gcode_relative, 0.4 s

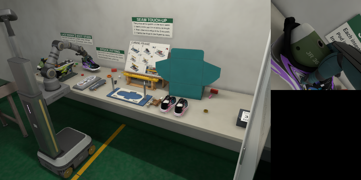R 619 54 109, 2 -3 -100, 100 5 1, 55, tips 13 2 106, 18 70 105, 4 68 105. Base. Camera -929 -1600 922, 72 49 -48, 53 -85 -7

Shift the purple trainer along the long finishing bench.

G91 G1 X-1.4 Y-8.2 Z-0.4 A0.0 B0.0 C0.0 S39.9
